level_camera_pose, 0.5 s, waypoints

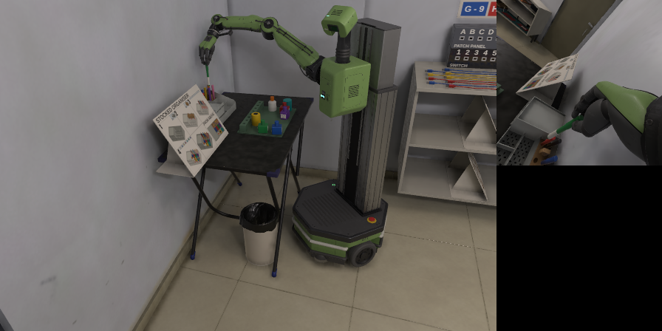R -258 616 2041, -20 98 -6, -45 -15 -88, 4, tips 16 37 124, 25 55 125, 6 57 125, -10 43 56. Base. Camera 1628, -3 53 85, 100 6 0
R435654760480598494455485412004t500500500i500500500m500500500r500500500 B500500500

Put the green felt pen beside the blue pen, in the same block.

R431661769479598494441483421000t502518493i497492497m499490495r500499500
